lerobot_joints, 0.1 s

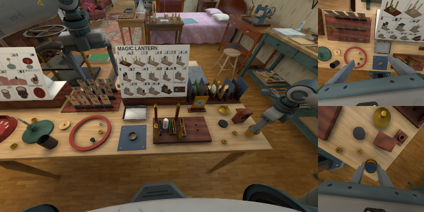R joints 72 92 -85 121 -96 79 5, 394 -539 70, 0 0 -100, 40 -92 0, 45. L joints 105 41 -85 102 -76 101 -107, 583 217 309, 0 0 -100, 18 -98 0, 128. Torso joints 692. Base. Camera 132 -7 605, 65 -5 -76, -8 -100 0
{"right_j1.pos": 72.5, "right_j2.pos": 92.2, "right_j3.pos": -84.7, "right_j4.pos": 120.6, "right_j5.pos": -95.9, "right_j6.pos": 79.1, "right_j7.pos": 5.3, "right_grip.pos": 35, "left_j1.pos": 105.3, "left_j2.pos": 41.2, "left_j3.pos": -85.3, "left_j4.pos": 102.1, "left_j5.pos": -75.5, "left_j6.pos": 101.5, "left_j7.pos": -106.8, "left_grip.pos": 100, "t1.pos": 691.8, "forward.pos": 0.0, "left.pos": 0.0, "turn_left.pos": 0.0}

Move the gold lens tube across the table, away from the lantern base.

{"right_j1.pos": 71.2, "right_j2.pos": 91.8, "right_j3.pos": -85.6, "right_j4.pos": 120.3, "right_j5.pos": -97.1, "right_j6.pos": 77.3, "right_j7.pos": 5.7, "right_grip.pos": 27, "left_j1.pos": 105.3, "left_j2.pos": 41.2, "left_j3.pos": -85.3, "left_j4.pos": 102.1, "left_j5.pos": -75.5, "left_j6.pos": 101.5, "left_j7.pos": -106.8, "left_grip.pos": 100, "t1.pos": 691.8, "forward.pos": 0.1, "left.pos": 0.0, "turn_left.pos": 0.0}
